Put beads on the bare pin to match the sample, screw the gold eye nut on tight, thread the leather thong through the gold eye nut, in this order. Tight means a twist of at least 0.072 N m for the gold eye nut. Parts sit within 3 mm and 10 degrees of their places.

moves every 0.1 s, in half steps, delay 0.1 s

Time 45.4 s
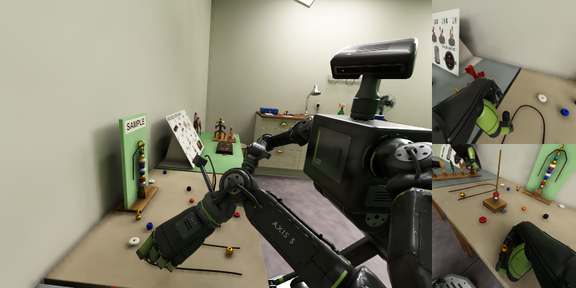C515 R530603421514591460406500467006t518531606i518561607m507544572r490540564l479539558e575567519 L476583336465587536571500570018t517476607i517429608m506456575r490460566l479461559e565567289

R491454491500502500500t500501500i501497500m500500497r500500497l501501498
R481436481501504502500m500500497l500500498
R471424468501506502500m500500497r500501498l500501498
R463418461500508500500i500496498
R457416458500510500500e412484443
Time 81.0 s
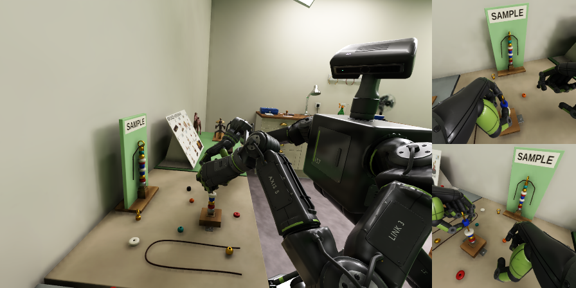C515 R503575419507587450401500486025t516519607i516575608m506544574r490540566l478539560e556564509 L501571388497587550600500506005t518468607i518440608m507456566r490458559l479459553e551568303

L503526501t500501500i500499500m500500499l500500499
L502510499t500504501i500497499m500500499l500500499
Lt500506501i500495499
Lt499508501i499491499m500500504r500500502l500500502
Lt499504500i499493500m500500506l500500503
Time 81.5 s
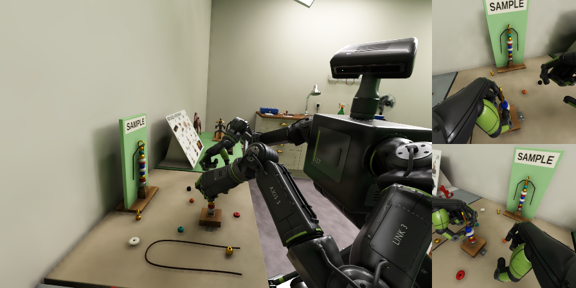C515 R503575419507587450401500486025t516519607i516575608m506544574r490540566l478539560e556563509 L501577388497587550600500506012t518473607i518435608m507456566r490458559l478459553e554571302

Lt499501499i499497500m500500506l500501503
Lm500500505r500500502l500500503
L501494490
L505490479r500500502l500500502
L509480466500502500500r500500502
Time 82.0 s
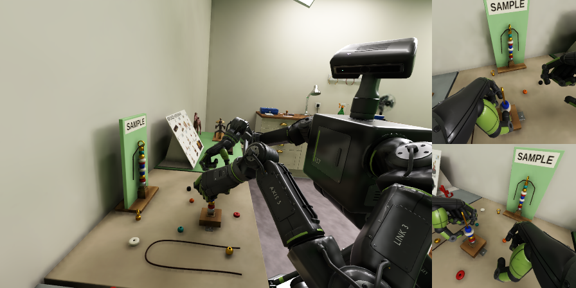C515 R503575419507587450401500486025t516519607i516575608m506544574r490540566l478539560e556563509 L501576387497587550600500506017t516476606i517431608m507456574r490459562l478460557e555570302

L516468457497504499500t500503500i500497500
L529448461493508499500r500500502l501500501
L545434473488510499500
L556424486484514500500r500501501l501501501
L561420494482516501500r500501501
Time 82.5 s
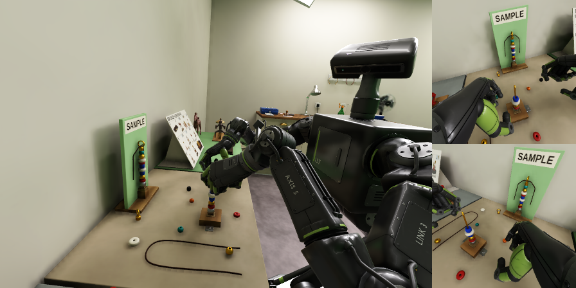C515 R503575418507587450401500486025t516519607i516575608m506544574r490540566l478539560e556563509 L509564378500590544600500500021t517478606i517428608m507456574r490459565l479460559e556563295

L563424498482518501500
L557436501482518501500e472428504
L545472507483516502500e483442498
L531514515483516502500e489472506
L515556524483518502500
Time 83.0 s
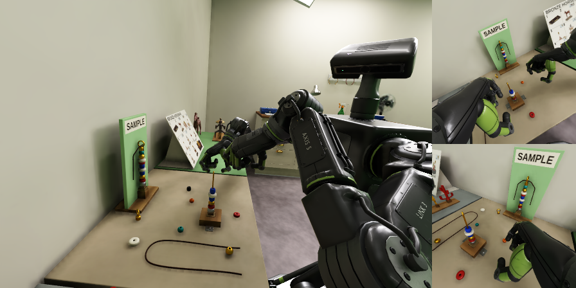C515 R503575419507587450401500486025t516519607i516575608m506544574r490540566l478539560e556564509 L523551378504596529599501485021t517478606i517428608m507456574r490460566l479461559e549547295

L505582529484518504500
L502598533484516504500
L502598533485516506500
L504596532485516506500
L504596532485516506500
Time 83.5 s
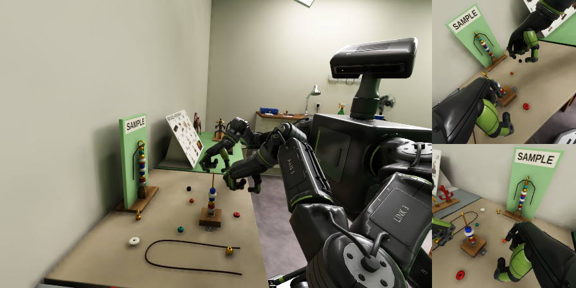C515 R503575419507587450401500486025t516519607i516575608m506544574r490540566l478539560e556563509 L524575385504599513595500469021t517478606i517428608m507456574r490460566l479461559e548555300

L501588536485516506500
L501578536486514508500
L501554531489510506500
L503532521495506503500
L501514511
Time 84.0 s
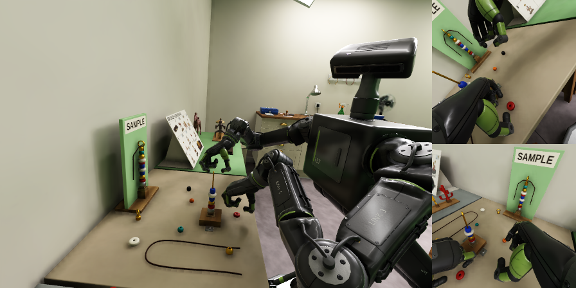C515 R503575419507587450401500486025t516519607i516575608m506544574r490540566l478539560e556563509 L523595394501600500591500458021t517478606i517428608m507456574r490460566l479461559e547566308

hold
L502498499501500502500
hold
hold
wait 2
L501502497
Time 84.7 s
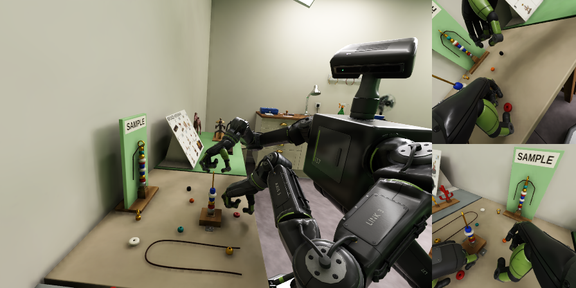C515 R503575419507587450401500486025t516519607i516575608m506544574r490540566l478539560e556563509 L523596395500600500590500457021t517478606i517428608m507456574r490460566l479461559e547567309

L500508496t500495500i500505500
L499518494
L499524494t501496500i501505500e507504492
L501522497t501498500i501505500
L502514499i501505500
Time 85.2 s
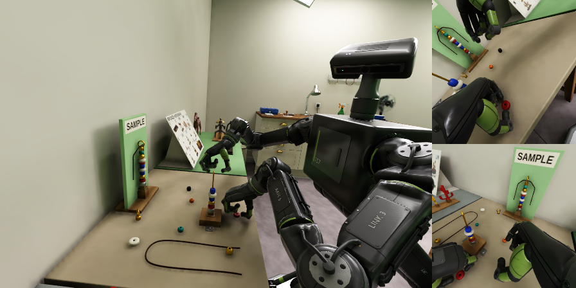C515 R503575419507587450401500486025t516519607i516575608m506544574r490540566l478539560e556564509 L523601394500600500591500457014t517474606i517433608m507456574r490460566l479461559e549568308

Lt500498500i500505500
Lt500497500i500505500
Lt500499500i499500500
Lt500499499i500502499
Lt500496498i501504498m500500497r500500497l500500498
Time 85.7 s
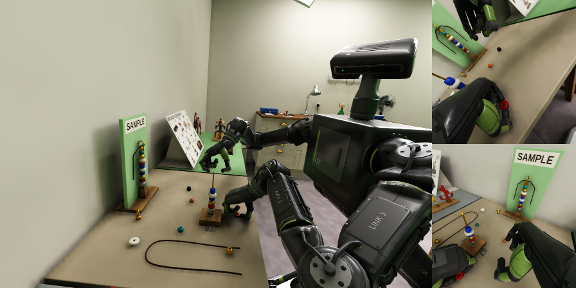C515 R503575419507587450401500486025t516519607i516575608m506544574r490540566l478539560e556564509 L523602394500600500591500458010t517472607i518437608m507456574r490460566l479461559e549569307

Lt500495497i501506497
L502496499m500500497l501500497
L501488497t500495498i501507497m500500497r500500497
L502476495m500500497l501499497
L503458480m500500497r500500497
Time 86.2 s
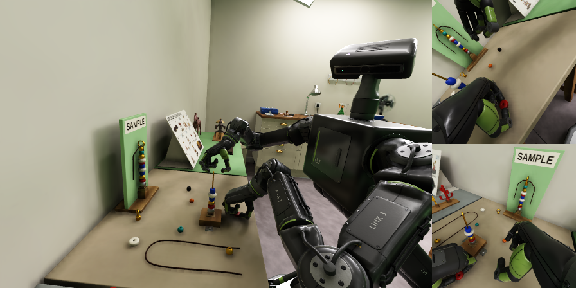C515 R503575419507587450401500486025t516519607i516575608m506544574r490540566l478539560e556564509 L523600393500600500591500457008t518470606i518438608m507456570r491460562l479461556e549568307

L504444466500498500500m500500497r500500497l500500498
L505434447500496500500m500500497l500500498
L506430431500496500500m500500497r499499497l500500498
L506428424500496500500
L508428423497494499500m500499498l500499499
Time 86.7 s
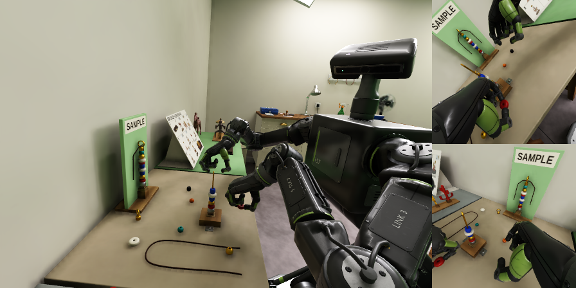C515 R503575419507587450401500486025t516519607i516575608m506544574r490540566l478539560e556564509 L524585381499600501592501460008t518470606i518438608m507456565r490459558l479460553e551560299

L506428424497494499500
L502430428500494500500
L493434449500494500500m500500499r500499499l500499499e525454462
L479440477499494498500
L458448516499496498500
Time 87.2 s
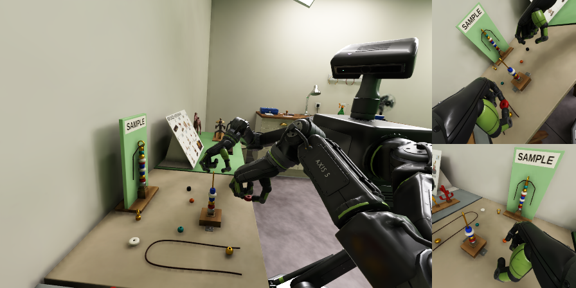C515 R504574418507587450401500486025t516519607i516575608m506544574r490540566l478539560e556564509 L524566364499600500594501465008t518470606i518438608m507455563r490458556l478459551e560547285

L445456546500496500500
L436462562500494500500
L435470565498494501500
L440482562498494501500
L447492554
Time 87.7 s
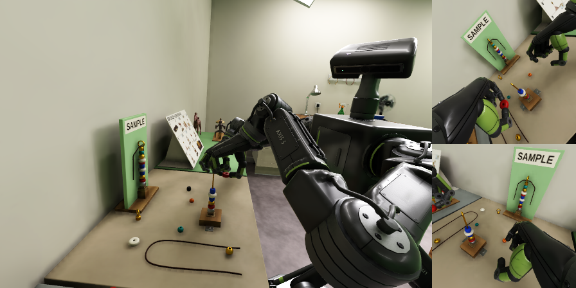C515 R503575419507587450401500486025t516519607i516575608m506544574r490540566l478539560e556563509 L508557376501600499595499469008t518470606i518438608m507455563r490458556l478458551e545541299

L464500538501498502500
L478502523501498502500
L491500509
hold
L502500499501500502500
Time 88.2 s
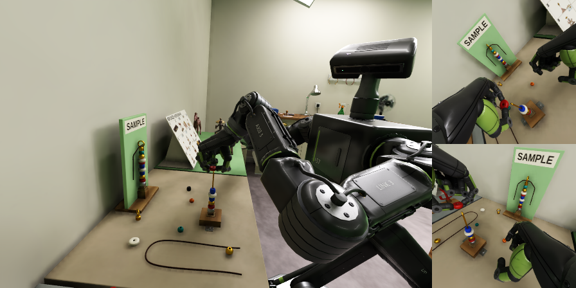C515 R503575419507587450401500486025t516519607i516575608m506544574r490540566l478539560e556563509 L500557384500600499596500471008t518470606i518438608m507455563r490458556l478458551e539540309

hold
hold
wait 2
L504498503
L506498506
L506500511
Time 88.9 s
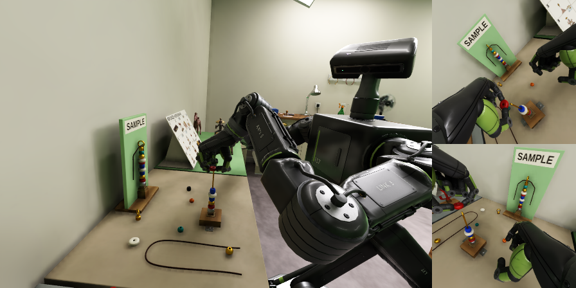C515 R503575419507587450401500486025t516519607i516575608m506544574r490540566l478539560e556563509 L500557384500600500596500471008t518470606i518438608m507455563r490458556l478458551e539540309

L507504512
L505510509
L505514504
L503518501
L504520498
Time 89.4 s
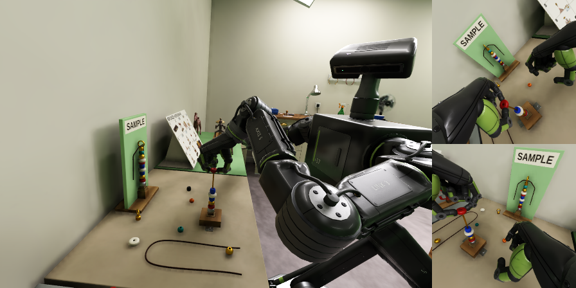C515 R503575419507587450401500486025t516519607i516575608m506544574r490540566l478539560e556563509 L501560387500600500596500471008t518470606i518438608m507455563r490458556l478458551e538542310

L504516498
L502510499
hold
L502500499
hold
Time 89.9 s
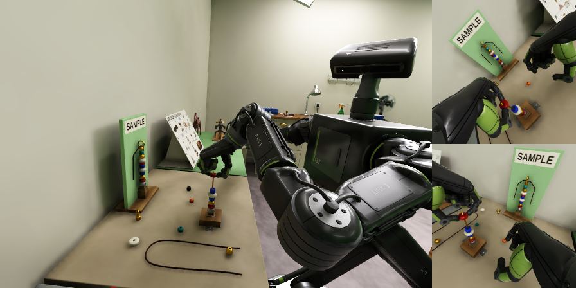C515 R503575419507587450401500486025t516519607i516575608m506544574r490540566l478539560e556563509 L501563387500600500596500471008t518470606i518438608m507455563r490458556l478458551e539544310

hold
L502508499
L502520499
L502534499
L502540499t499497499i501506498r500499500
L504534498t500499499i501502499e507514492
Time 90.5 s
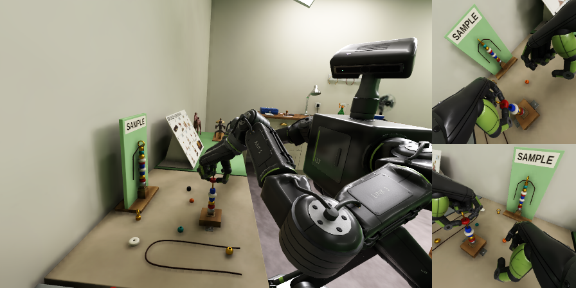C515 R503575419507587450401500486025t516519607i516575608m506544574r490540566l478539560e556563509 L501569387500600500596500471008t518470606i518438608m507455563r490458556l478458551e540547309

L504520498t500501500i500499500r500501500
L502506499t500503500i500497500r500501500
Lt499506500i499496499
Lt499508499i499492499m500501505r500500503l500500503
L502498499t499505500m500502507r500501503l500501503
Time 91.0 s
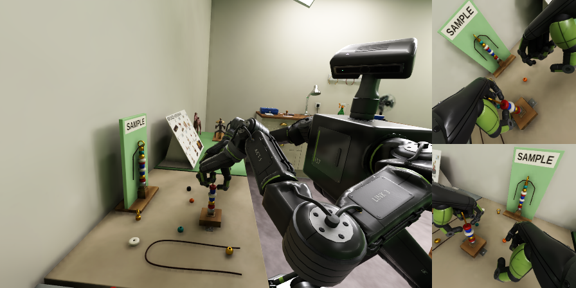C515 R503575419507587450401500486025t516519607i516575608m506544574r490540566l478539560e556564509 L501573387500600500596500471015t517474606i517434608m507455563r490459556l478458551e541549308

Li500496500m500502508r500501507l501502506
L501498497m499500506l500501503
L499496489m499499504l500500503
L495496478m500499503r500500502l500500502
L484498463500496500500r500500502
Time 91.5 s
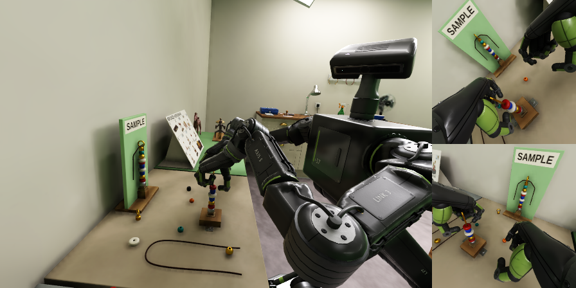C515 R503575419507587450401500486025t516519607i516575608m506544574r490540566l478539560e556564509 L501573385500600500596500471020t516478606i517428607m506457573r490460564l478460557e541549308

L472502453500492500500t500504500i499497500m500500501r500500502
L456510453500484500500l501500501
L444518460500476500500i499497500
L435526465500470500500l500501501
L431530469500466500500l500501501
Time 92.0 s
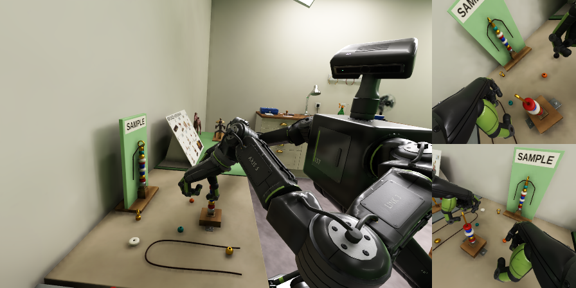C515 R503575419507587450401500486025t516519607i516575608m506544574r490540566l478539560e556564509 L490576374500600500599500485026t517482606i516425607m506457574r490460566l479460559e544550303

L427532471501464502500
L428532473499464503500
L428532473498464501500e482502535
L428530473498466501500e482498535
L427530471499464503500
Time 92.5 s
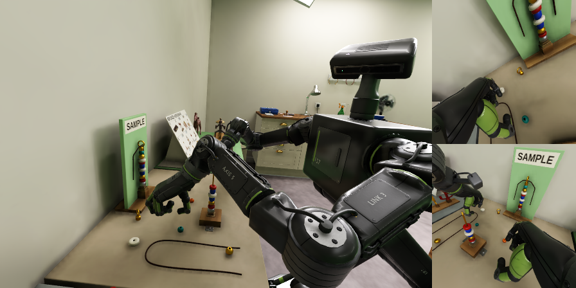C515 R503575419507587450401500486025t516519607i516575608m506544574r490540566l478539560e556564509 L470585366501600500598499518026t517482606i516425607m506457574r490460566l479461560e541552310

L429530470501464502500
L434532474501466502500
L443532479499470503500
L460526485499478503500
L476518490499486503500
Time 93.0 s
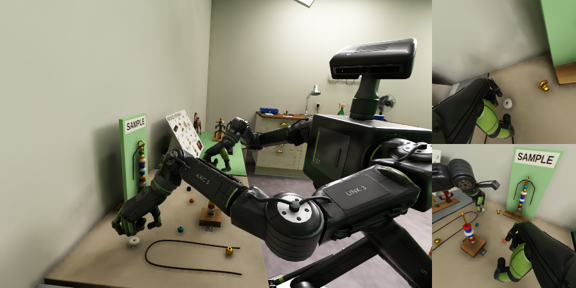C515 R503575419507587450401500486025t516519607i516575608m506544574r490540566l478539560e556564509 L453594359501600500589500546026t517482606i516425607m506457574r490460566l479461560e536553322

L490508494
L499500498500498500500
hold
hold
hold
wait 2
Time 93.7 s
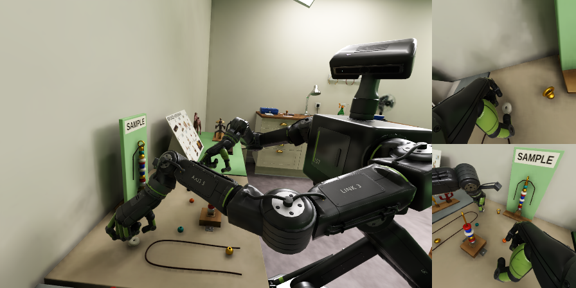C515 R503575419507587450401500486025t516519607i516575608m506544574r490540566l478539560e556564509 L451596359500600500587500550026t517482606i516425607m506457574r490460566l479461560e535553326

L504502495
L505508493t500495500i500505500
L505518493
L505524493i500505500
L504522495i500505500
L504516498i500505500
